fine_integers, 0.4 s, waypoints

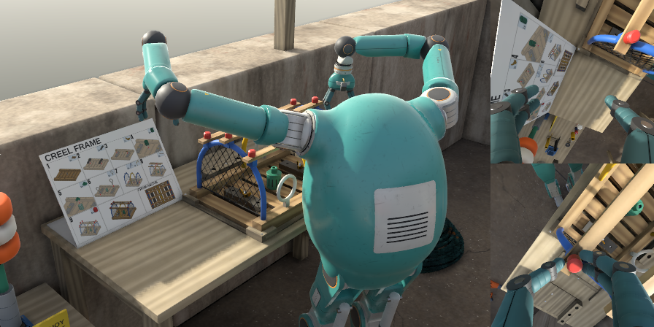R 389 -89 262, -1 4 -100, 31 95 3, 23, tips 0 -20 145, 12 19 146, -12 22 146. L 340 547 335, 0 1 -100, -63 -78 -1, 99, tips 0 59 146, 12 -58 147, -12 -58 147. Base. Camera -1252 739 955, 86 -25 -44, -28 -96 0
38866,-8889,26182,-4962,-30847,-565,2302,0,-1991,14534,1151,1875,14613,-1152,2166,14588,34044,54729,33477,-29496,10490,54,9937,0,5876,14563,1151,-5765,14662,-1151,-5776,14694,0,0,0

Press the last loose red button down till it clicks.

39252,-7917,28995,-4964,-30851,-572,2940,0,-2378,14529,1152,2276,14609,-1151,2266,14588,34071,54712,33501,-29528,10634,-61,9974,0,5902,14558,1152,-5804,14657,-1151,-5815,14688,-5,0,-2
